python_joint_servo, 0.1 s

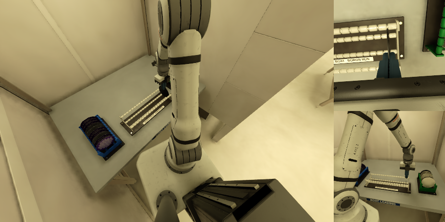R joints 16 21 117 0 42 -36, 496 -124 118, 0 0 -100, 33 -94 0, 0. Torso joints 484. Camera -14 118 682, 48 -25 -84, -46 -89 0
arm.servo_j([0.279, 0.372, 2.046, 0.004, 0.727, -0.622])
arm.gripper.move(0.000)
torso.move(0.484)

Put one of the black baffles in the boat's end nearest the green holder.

arm.gripper.move(0.009)
